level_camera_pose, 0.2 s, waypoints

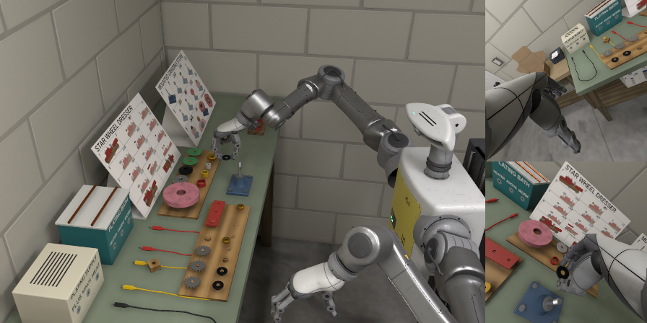R -60 940 1528, -1 100 0, -99 -1 16, 25, tips 15 29 134, 26 70 136, 7 69 135, -11 47 61. L 135 882 781, 0 100 0, 100 0 2, 104, tips 9 10 133, 25 -112 135, 7 -113 135, -11 -113 131. Base. Camera 1083, 0 53 85, 100 0 0
R485735632499600500401499516025t500500500i500500500m500500500r500500500 L534720445500600500600500502104t500500500i500500500m500500500r500500500 B500500500

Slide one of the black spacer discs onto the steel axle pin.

R487735646499600500401499516010t500508498i499494498m500498499
